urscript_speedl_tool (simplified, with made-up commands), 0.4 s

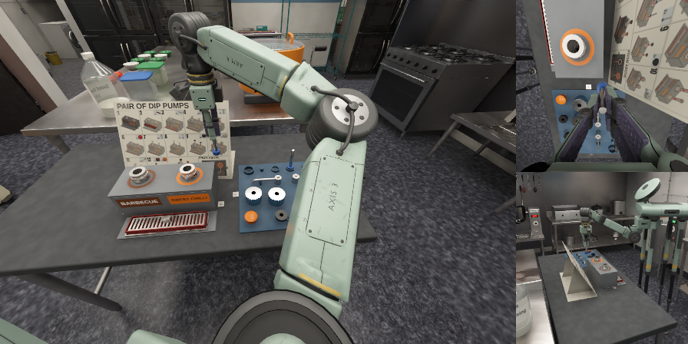R -141 298 487, 0 100 0, -9 0 100, 9. Base. Camera 1335, 0 69 72, 100 0 0

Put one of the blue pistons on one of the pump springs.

speedl(in_tool([0.244, -0.065, -0.059, 0.00, 0.00, 0.00]), a=5)
rq_move(254)
set_base([0.000, 0.000, 0.000])
